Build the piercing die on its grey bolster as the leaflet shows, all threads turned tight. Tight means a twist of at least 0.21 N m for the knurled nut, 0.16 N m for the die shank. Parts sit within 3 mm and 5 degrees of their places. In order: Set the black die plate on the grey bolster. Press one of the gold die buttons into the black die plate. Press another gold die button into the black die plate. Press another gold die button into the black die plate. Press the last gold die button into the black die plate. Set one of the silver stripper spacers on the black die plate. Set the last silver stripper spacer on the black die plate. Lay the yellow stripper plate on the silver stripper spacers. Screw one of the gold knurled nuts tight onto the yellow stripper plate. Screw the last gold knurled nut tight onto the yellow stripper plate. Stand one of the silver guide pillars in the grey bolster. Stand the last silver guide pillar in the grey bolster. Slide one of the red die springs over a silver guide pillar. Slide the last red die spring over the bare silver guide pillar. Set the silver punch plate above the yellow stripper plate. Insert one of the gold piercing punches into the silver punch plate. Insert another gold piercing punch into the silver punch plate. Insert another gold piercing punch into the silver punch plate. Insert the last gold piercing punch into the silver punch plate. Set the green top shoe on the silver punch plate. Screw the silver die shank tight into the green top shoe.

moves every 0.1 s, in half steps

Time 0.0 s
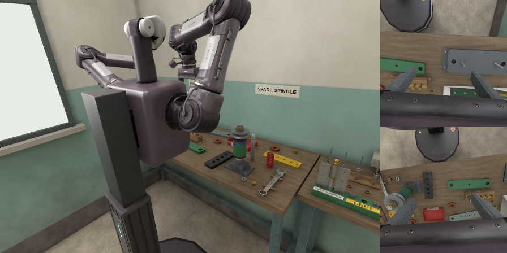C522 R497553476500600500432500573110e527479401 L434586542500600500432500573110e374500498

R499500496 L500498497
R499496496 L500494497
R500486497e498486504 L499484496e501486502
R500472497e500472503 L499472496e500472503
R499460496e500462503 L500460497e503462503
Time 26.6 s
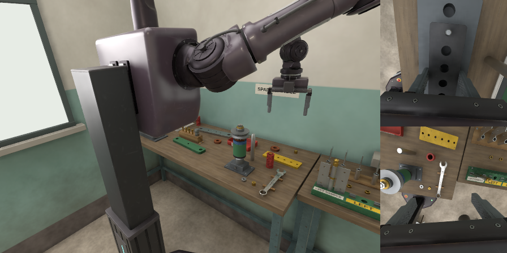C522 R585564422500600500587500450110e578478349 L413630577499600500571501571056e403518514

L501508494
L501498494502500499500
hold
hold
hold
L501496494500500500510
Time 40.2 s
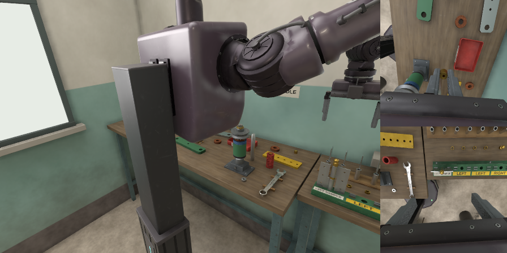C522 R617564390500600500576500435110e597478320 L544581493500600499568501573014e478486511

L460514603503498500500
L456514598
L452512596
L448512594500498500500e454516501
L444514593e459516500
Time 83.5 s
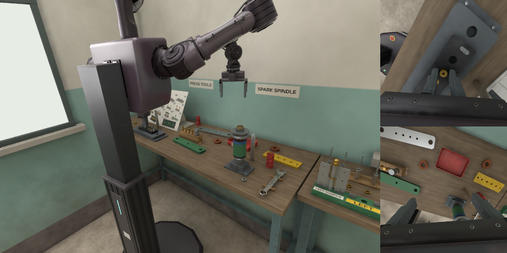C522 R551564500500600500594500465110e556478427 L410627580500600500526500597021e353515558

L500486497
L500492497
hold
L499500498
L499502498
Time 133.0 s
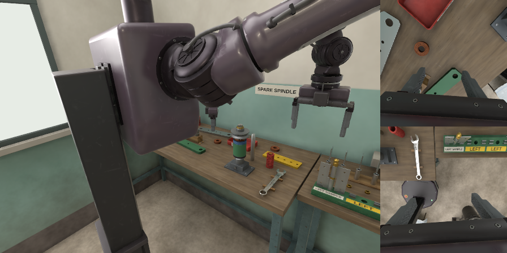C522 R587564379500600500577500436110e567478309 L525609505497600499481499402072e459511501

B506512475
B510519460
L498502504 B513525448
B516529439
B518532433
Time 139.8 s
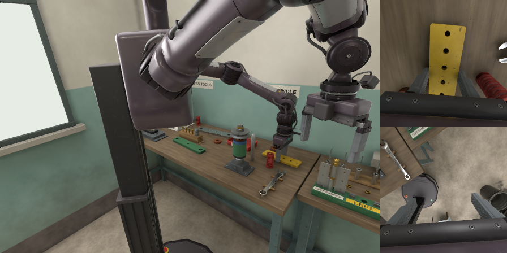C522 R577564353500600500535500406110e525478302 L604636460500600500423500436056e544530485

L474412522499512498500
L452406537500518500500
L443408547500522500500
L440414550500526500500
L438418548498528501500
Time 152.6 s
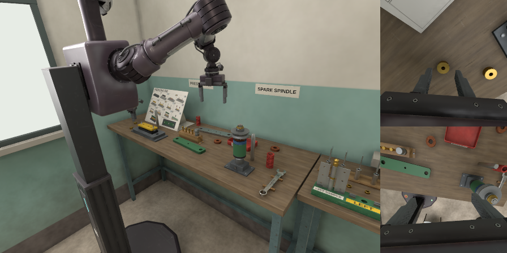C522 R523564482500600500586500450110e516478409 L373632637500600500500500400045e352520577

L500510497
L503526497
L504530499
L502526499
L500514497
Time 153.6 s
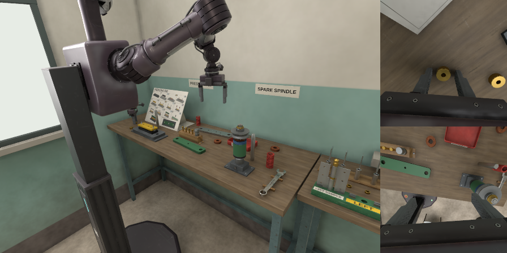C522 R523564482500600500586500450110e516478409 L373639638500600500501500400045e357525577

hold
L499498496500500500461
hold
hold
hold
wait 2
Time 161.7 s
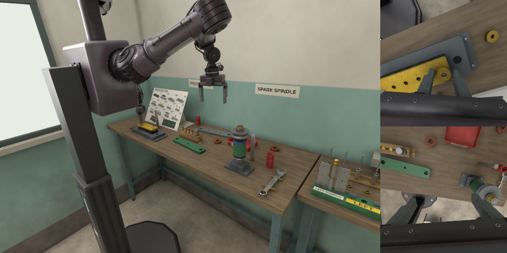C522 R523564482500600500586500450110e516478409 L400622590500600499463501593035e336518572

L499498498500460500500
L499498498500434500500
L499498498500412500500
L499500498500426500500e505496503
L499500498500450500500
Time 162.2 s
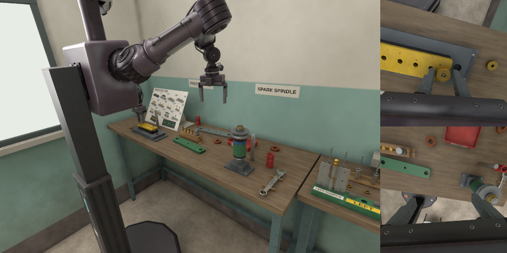C522 R523564482500600500586500450110e516478409 L399622590500600499417501555035e336519572

L500498497500462500500
L499498496500464500500
L499498498500464500500
L499498498500466500480
L499498498500472500500
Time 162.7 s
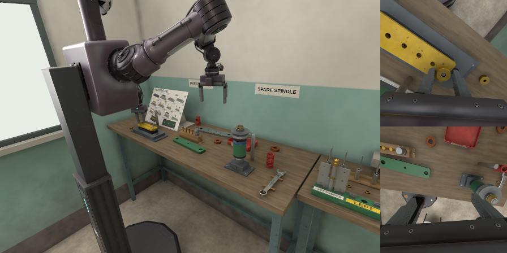C522 R523564482500600500586500450110e516478409 L400622590501600499403501523035e336519571

L499498498501480502500
L499498498501490502500
hold
hold
L500498497502500499500
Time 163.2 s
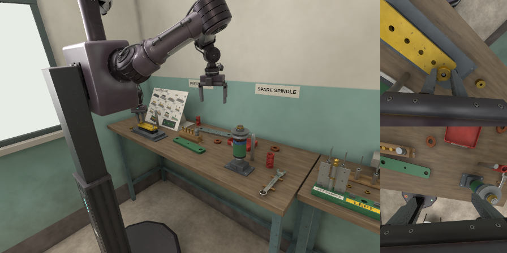C522 R523564482500600500586500450110e516478409 L400622590500600500401500514026e336519571

hold
hold
L500498497500546500500
L500498497500592500500
L499498496500608500500
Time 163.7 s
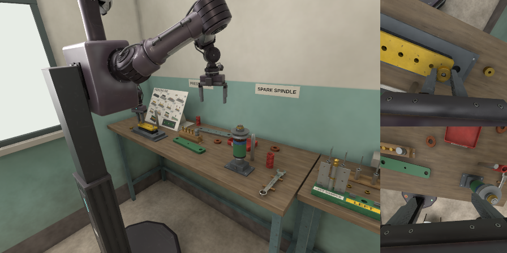C522 R523564482500600500586500450110e516478409 L400622590500600500416500555026e336519571

L497498497500610500500
L497498497498610501500
L497500497498610501500e511492507
L497500497500610500500
L499500498500610500500
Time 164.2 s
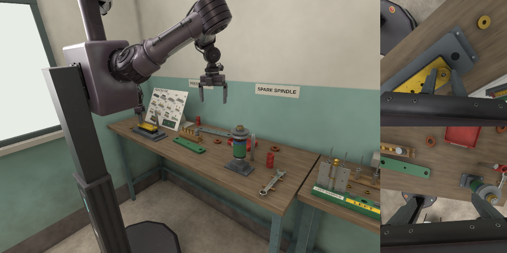C522 R523564481500600500586500450110e516478409 L400622590500600500505500600026e337518572

L499500498500608500500
L499500498500608500500
L499500498500610500500
L499500498500610500500
L499500498500610500500e509494505
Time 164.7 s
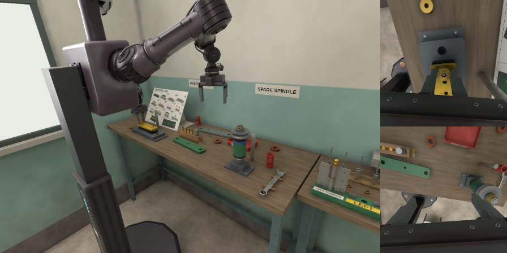C522 R523564482500600500586500450110e516478409 L400622590500600500583500556026e337517572

L499500498500610500500
L499500498501610502500
L499500498501610502500
L499500498500610500500
L499500498500610500500e509492505
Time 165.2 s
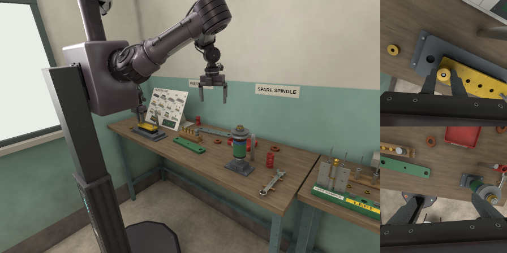C522 R523564482500600500586500450110e516478409 L399622590500600500585500448026e337516572

L499500498501608502500
L499500498501610502500
L499500498500610500500
L499500498500610500500
L499500498500610500500
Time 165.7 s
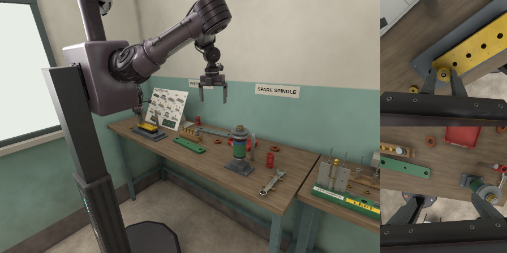C522 R523564482500600500586500450110e516479409 L399622590500600500498500400026e338515573

L500500497500610500500e509492505
L500500497500608500500
L500500497500602500510
L500500497500572500509
L500500497500536500500
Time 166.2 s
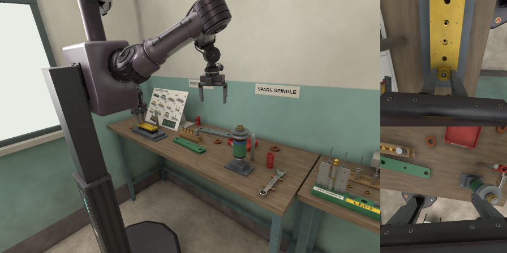C522 R523564482500600500586500450110e516479409 L399622590500600500424500435029e338513573

L500500497500506500500
L499498498500482500500
L499498498500444500500
L499498498500408500500
L499498498500394500500
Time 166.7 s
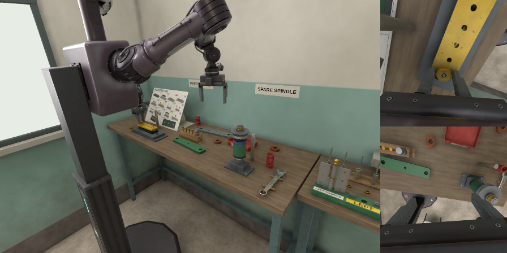C522 R523564482500600500586500450110e516479409 L400623590500600500463500407035e338514573

L499498498500392500500e501500502
L499498498502390499500
L500498497502392499500
L499498496500392500500
L499498498500390500500
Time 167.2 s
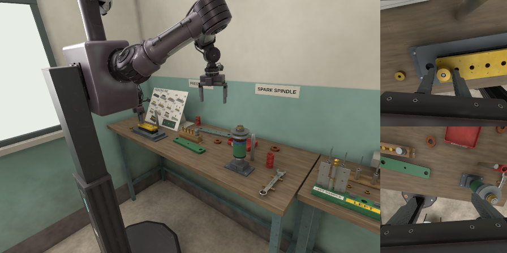C522 R523564482500600500586500450110e516478409 L399622590500600500561500420035e338515573

L499500498500390500500e508502504
L499500498500392500500
L500498497500392500500
L500498497500392500500
L499498498500392500500
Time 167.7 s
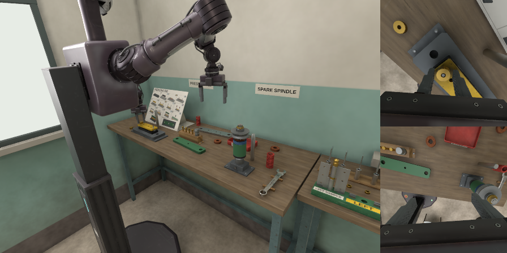C522 R523564482500600500586500450110e516478409 L400623590500600500599500511035e337517572

L497498497500392500500
L499498498500390500500e508500504
L499498498500390500500
L502498499500392500500
L499500496500392500500
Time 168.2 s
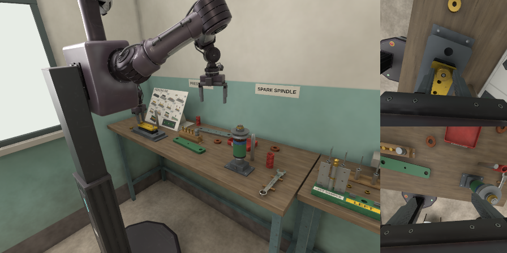C522 R523564482500600500586500450110e516478409 L400623590500600499542500591035e337517572

L499498498500390500500
L499498498500390500500
L499498498500392500500
L499498498500392500500
L499498498500392500500e508500504
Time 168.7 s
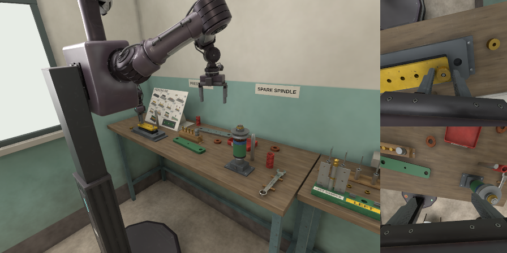C522 R523564482500600500586500450110e516478409 L400622590500600500443501582035e336519571

L499498498500392500500
L500498497500392500500
L499500496500396500480
L499498498500428500500
L499498498500464500500
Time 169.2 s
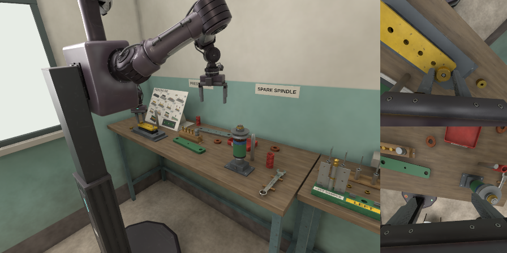C522 R523564482500600500586500450110e516478409 L400622590500600500401500513035e336519571

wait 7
L499500498
hold
hold
L499500498500546500500
L499500498500592500500
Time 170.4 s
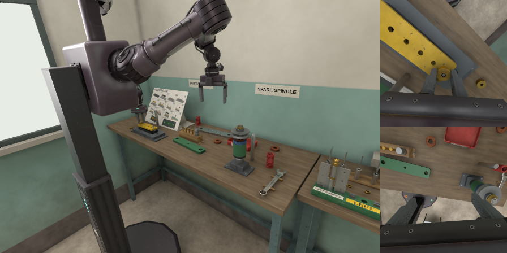C522 R523564482500600500586500450110e516478409 L400622590500600500403500524027e336519571

L499500498500608500500e509494505
L499500498500608500500
L499502498500610500500
L499502498500610500500
L499502498500610500500
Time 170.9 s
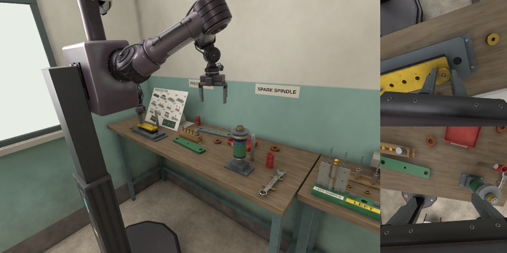C522 R523564481500600500586500450110e516478409 L400623590500600500471500596027e337518572

L499502498500610500500
L499502498500610500500e509494505
L499502498500610500500
L499502498500610500500
L499502498500610500500
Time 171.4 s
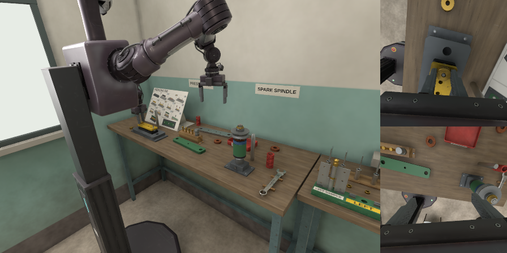C522 R523564481500600500586500450110e516478409 L400623590500600500568500573027e337517572

L499502498500610500500
L499502498500610500500
L499502498500610500500e509494505
L499502498500610500500
L500502500500610500500
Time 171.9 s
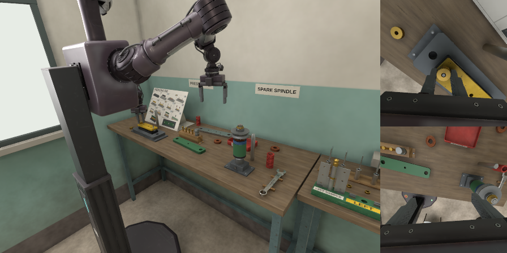C522 R523564481500600500586500450110e516478409 L400623590500600500598500479027e338516573

L500502500500610500500
L500502500500610500500
L500502500500610500500e509492505
L500502500500610500500
L500502500500610500500
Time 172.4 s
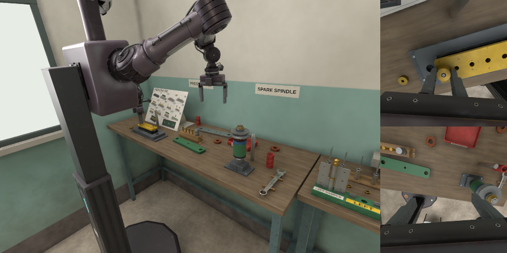C522 R523564481500600500586500450110e516478410 L399623590500600500531500405026e338515573

L500502500500610500500
L500502500500612500500
L500502500500610500500
L500502500500604500510e509492505
L499502498500572500508
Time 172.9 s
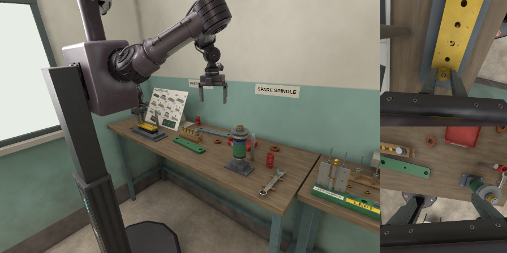C522 R523564481500600500586500450110e516478410 L399623590500600500435500424026e339514573

L499502498500534500500
L499502498500506500500
L499500498500482500500
L500498497500444500500
L499498496500410500500
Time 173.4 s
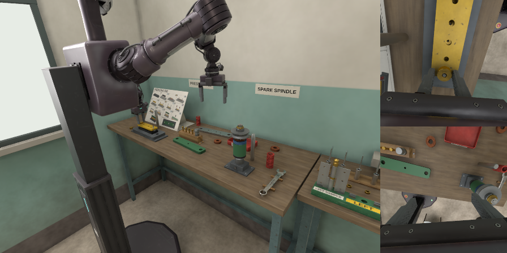C522 R523564482500600500586500450110e516478409 L400623591500600500438500421034e339514573

L500498497502394499500
L499498498502392499500
L499498498500392500500e505498503
L499498498500390500500
L502498499500390500500
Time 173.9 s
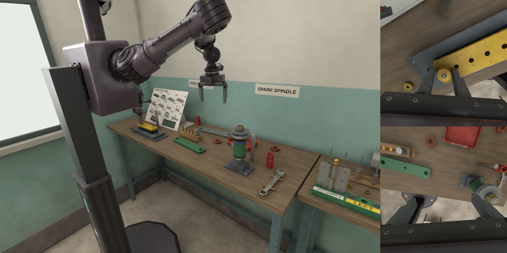C522 R523564482500600500586500450110e516478409 L400623591500600500535500406034e338515573

L497498497500392500500
L497498497500392500500
L499498498500390500500
L500498500501392502500
L500500497501392502500
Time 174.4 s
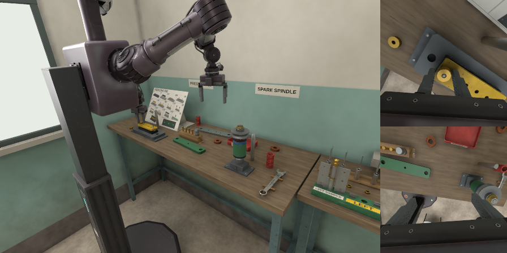C522 R523564482500600500586500450110e516478409 L399623591499600500598501482034e338517573

L499500496500392500500e504502502
L499498498502390499500
L499498498500390500500
L499498496500392500500
L500498497500392500500
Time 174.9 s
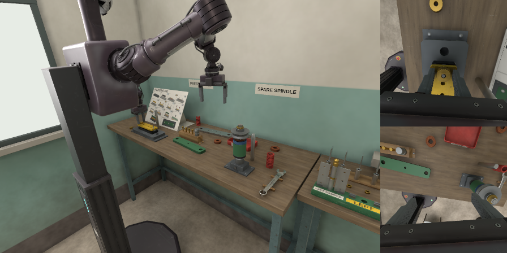C522 R523564482500600500586500450110e516478409 L399623590500600500566501575034e337518572

L500498497500392500500e504502502
L499498498500390500500
L500498497500392500500
L499500498500392500500
L499498498500390500500
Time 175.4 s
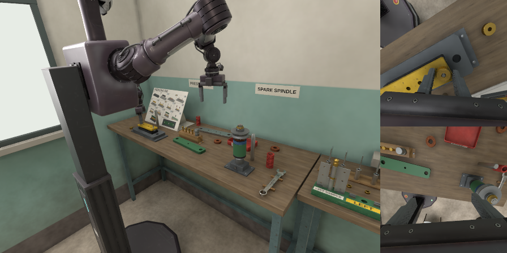C522 R523564482500600500586500450110e516478409 L400623590500600499470501595034e337519572

L499498498500390500500e504502502
L499498498500392500500
L500498497500392500500
L500500497500398500480
L499500498501430502500
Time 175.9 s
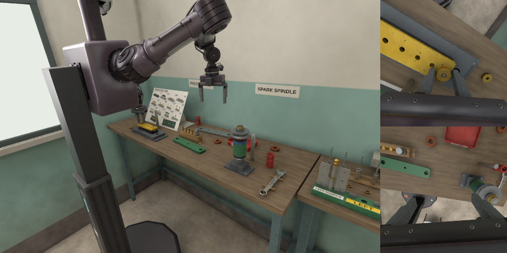C522 R523564482500600500586500450110e516478409 L400623590501600499403501525034e336520571

L499498498501464502500
L500498497502486499500
hold
hold
hold
hold
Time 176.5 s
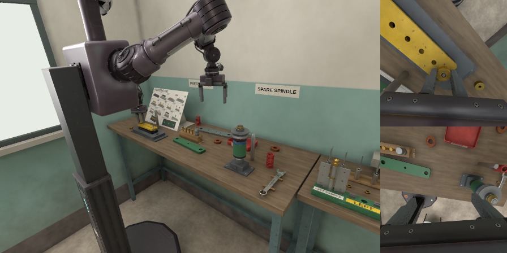C522 R523564482500600500586500450110e516478409 L400623591500600500400500509027e336520571

L500498497499544498500
L500498497500586500500e509494505
L500498497500602500500
L499498498500602500500
L497498497500602500500
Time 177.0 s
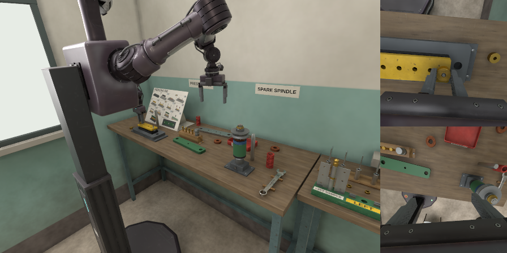C522 R523564482500600500586500450110e516478409 L400623590500600500437500578027e336519572

L497498497500602500500
L499498498500602500500
L499498498498602501500e511492507
L499498498498602501500
L499498498500604500500
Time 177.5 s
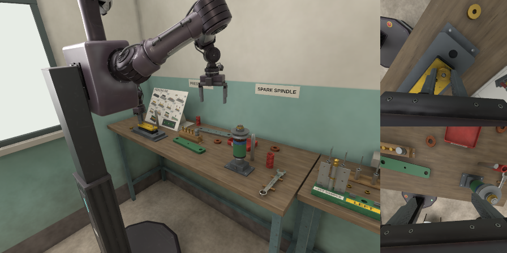C522 R523564481500600500586500450110e516478409 L400623590500600500529500596027e337518572

L497498500500602500500
L497500500500602500500
L497500500500602500500
L497500500501602502500
L498500501501604502500e514492507
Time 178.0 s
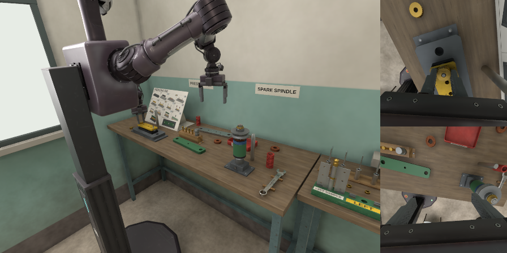C522 R523564481500600500586500450110e516478409 L400623590500600500595500530027e337517572

L498500501500604500500
L498500501500602500500
L498500501500602500500
L500500500500602500500
L500500500500602500500
